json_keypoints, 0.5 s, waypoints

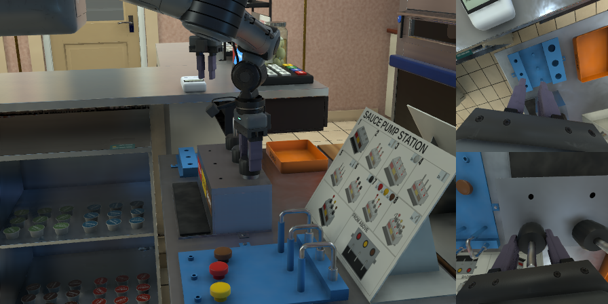R 455 -116 151, 1 0 -100, -15 99 0, 51. L 417 385 276, 0 0 -100, 86 -51 0, 26. Base. Camera 217 -1286 561, 15 94 -31, 99 -16 -2
{"right": {"points": [453.8, -115.7, 270.9, 460.2, -150.6, 151.0, 449.5, -80.8, 150.8]}, "left": {"points": [416.7, 384.6, 395.8, 436.4, 373.3, 275.8, 397.1, 396.3, 275.8]}, "base": [0.0, 0.0, 0.000]}

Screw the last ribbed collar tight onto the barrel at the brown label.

{"right": {"points": [451.4, -116.7, 269.1, 455.8, -159.7, 149.3, 447.2, -74.6, 149.0]}, "left": {"points": [415.8, 384.2, 395.2, 435.4, 372.9, 275.2, 396.1, 395.9, 275.2]}}
